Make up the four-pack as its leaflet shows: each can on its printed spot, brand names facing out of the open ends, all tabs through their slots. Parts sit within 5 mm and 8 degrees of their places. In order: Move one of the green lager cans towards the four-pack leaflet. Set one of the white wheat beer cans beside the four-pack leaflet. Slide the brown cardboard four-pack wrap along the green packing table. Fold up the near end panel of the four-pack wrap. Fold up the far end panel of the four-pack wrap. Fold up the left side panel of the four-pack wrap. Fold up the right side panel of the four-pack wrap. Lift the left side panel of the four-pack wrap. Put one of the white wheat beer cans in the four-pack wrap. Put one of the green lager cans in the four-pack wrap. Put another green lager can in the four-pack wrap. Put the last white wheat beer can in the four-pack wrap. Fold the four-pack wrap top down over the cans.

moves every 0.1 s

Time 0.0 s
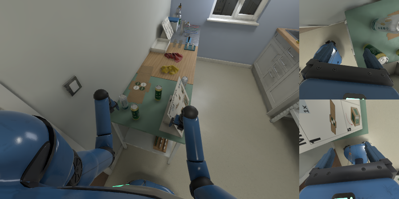C549 R547681341494599514592511463094e554650257 L433682370499599514569491572094e447650288

hold
R502495498501504501500 L505495502501497499500
R506487496501511502500 L512487506504491497500
R512485493502520503500 L519485509506483494500
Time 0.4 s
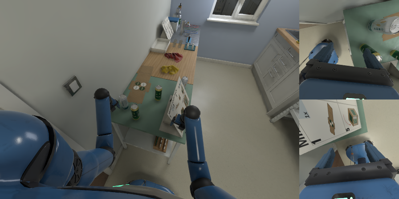C549 R549678340494598517587513452094e555651257 L436678372501598518561485578094e448650288

R517488490503528504500 L523489511508476491500
R520491488504533506500 L526493510509471488500
R521493488504536507500 L528494509508468485500
R521494487504536508500 L530494508504468483500
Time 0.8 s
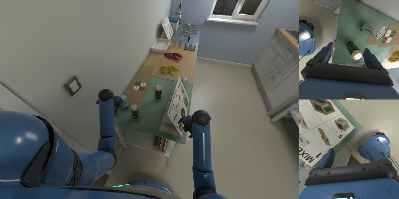C549 R558674335495597525550524417094e557653250 L448675376509595531516468593094e450651285

R520495487504535509500 L532492507501469481500
R520495488505535510500 L533492505498469480500
R521495488505535511500 L533492503497470480500
R521496488504535512500 L532491503497470479500
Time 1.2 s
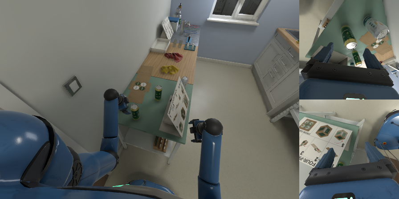C549 R566672330496594534503534406094e558655240 L461672378520591535469472591094e452652285

R521496487504535512500 L530491503497469479500
R521495487505534513500 L527492503498471480500
R521494487505534514500 L525492503499474481500
R521494488505533515500 L522492503499479485500
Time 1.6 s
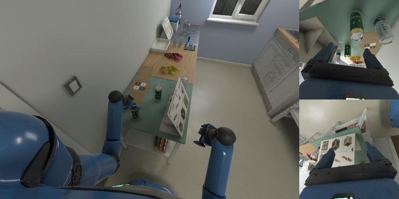C549 R577670324497590543442534426094e557655232 L475668380530584545424493564094e453652282

R520495488505533515500 L519492501499486489500
R521496488505533516500 L513494500500492493500
R521495488506532517500
R520495488505530517500
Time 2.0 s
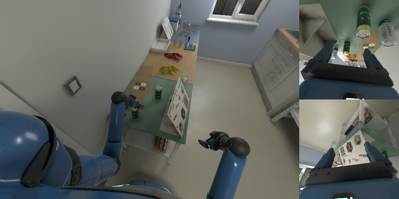C549 R586667318499585552407519467094e555656226 L479666380532582548417500556094e454653280

R518495489505528516500
R515497491504523514500 L500500500
R511497493503516510500
R506498496502509506500
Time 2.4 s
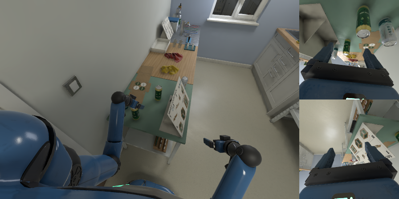C549 R592666314499582557400501498094e553655223 L479666380532582548417500556094e454653280

hold
hold
R500500500
B502501500
B506503501
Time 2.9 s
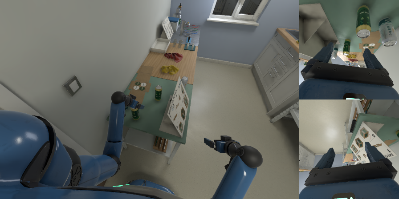C549 R592666314499582558400500499094e553655223 L479666380532582548417500556094e454653281

B512507503
B518510504
B524513505
B528516506
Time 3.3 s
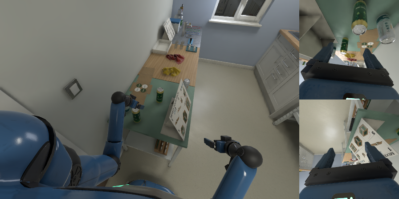C549 R592666315499582558400500499094e552655223 L479665380532582548417500556094e454653281

B531518507
B534518508
B535519508
B535520508
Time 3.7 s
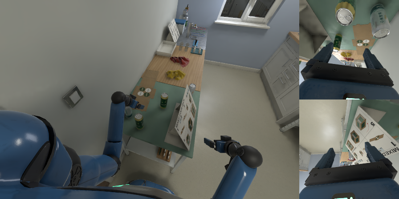C549 R592666314499582558400500499094e553655222 L479666380532582548417500556094e454653280

B535520507
B534519507
B531517507
B527515506
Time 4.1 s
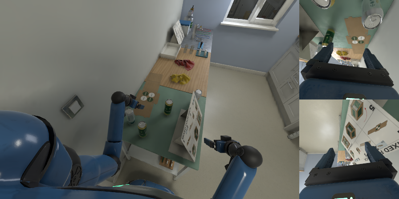C550 R593666314499582557400500499094e553655222 L479666380532582547417500556094e455653280

B522512505
B517509504
B512506503
B506503501
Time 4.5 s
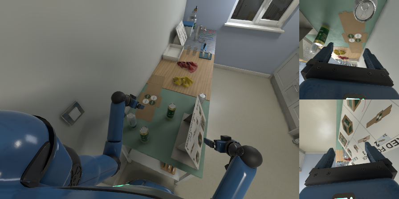C550 R592666314499582557400500499094e553655222 L479666380532582547417500556094e455653280

hold
hold
hold
hold
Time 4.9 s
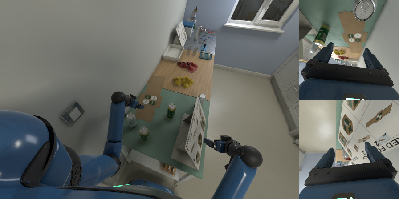C549 R592666315499582558400500499094e553655223 L479666380532582548417500556094e454653281

hold
L502497490500504500500
L506495476499508501500
L509502462499512501500
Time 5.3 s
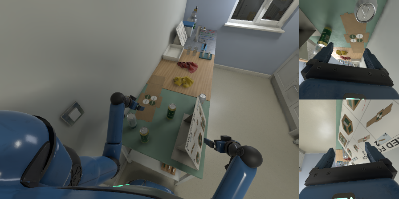C550 R592666314499582557400500499094e553655222 L480665376534582546420500560094e454653277

L511510452499516500500
L511514448500518500500
L511516450500518500500
L512521455500516499500
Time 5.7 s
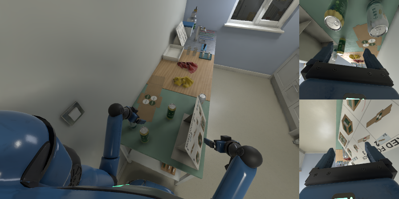C549 R592666314499582558400500499094e553655223 L485670353545583535439500579094e453656261

L512524463500514499500
L510524477500509499500
L508522491
L504514498500501500500
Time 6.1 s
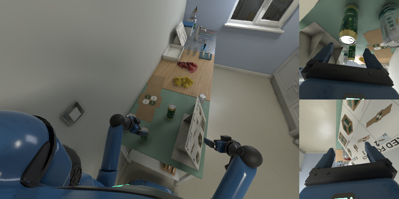C549 R592666314499582558400500499094e553655223 L490681342550582528451500587094e452655249

hold
hold
hold
L503510499500499500500
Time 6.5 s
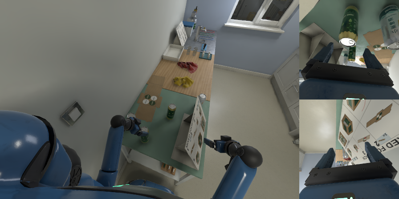C549 R592666314499582558400500499094e553655222 L490682342550582528451500587094e452655249

L506521499500498500500
L507525499499497500500
L507524500
L507523502500499500500
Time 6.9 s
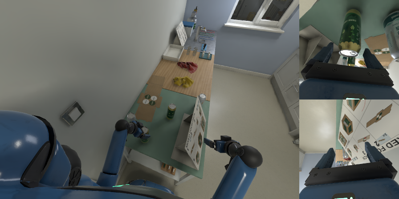C549 R592666314499582558400500499094e553655223 L493694342549582529448501586094e451655247

L506521503
L504518502
L502514501
L501508500
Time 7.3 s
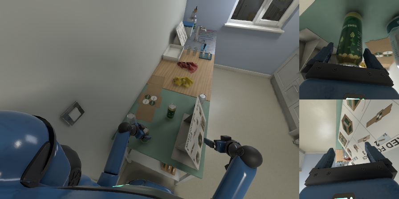C549 R592666314499582558400500499094e553655222 L495701343549582529448501585094e450655247

hold
L500500500
hold
L500500500500500500460
L500500500500500500460
L500500500500500500460
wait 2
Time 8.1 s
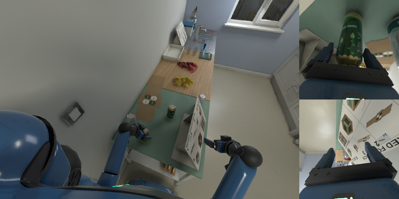C549 R592666314499582558400500499094e553655222 L495701343549582529448500585084e450655247

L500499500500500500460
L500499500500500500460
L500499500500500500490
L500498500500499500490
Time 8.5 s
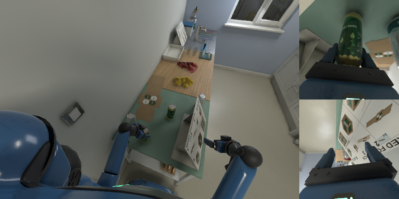C549 R592666314499582558400500499094e553655222 L495701343549582529448501585067e450655247

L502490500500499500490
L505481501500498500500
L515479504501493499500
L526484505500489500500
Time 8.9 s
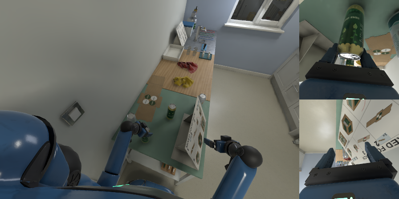C549 R592666314499582558400500499094e553655222 L498695344547582532443500582068e450655248

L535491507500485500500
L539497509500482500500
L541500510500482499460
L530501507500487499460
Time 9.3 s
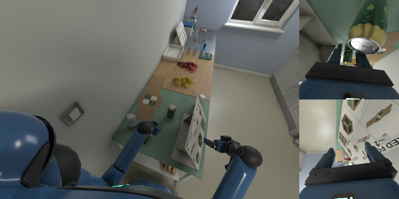C549 R592666314499582558400500499094e553655222 L517693348537582544423500563036e451655255

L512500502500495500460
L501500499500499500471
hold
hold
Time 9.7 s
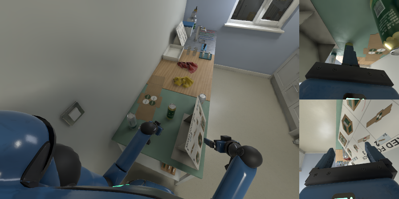C549 R592666314499582558400500499094e553655222 L518693348535582545421500561000e452656257

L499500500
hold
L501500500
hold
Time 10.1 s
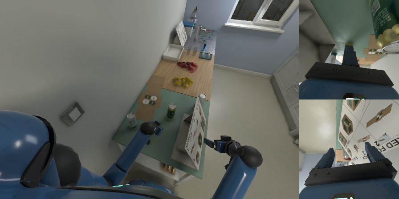C549 R592666314499582558400500499094e552655222 L518693348535582545421500561000e452656257

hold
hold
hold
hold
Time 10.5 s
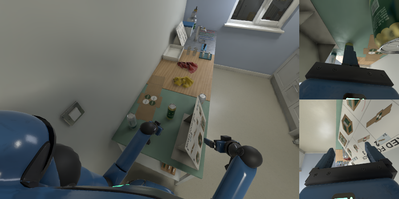C549 R592666314499582558400500499094e553655223 L518693348535582545421500561000e452656257

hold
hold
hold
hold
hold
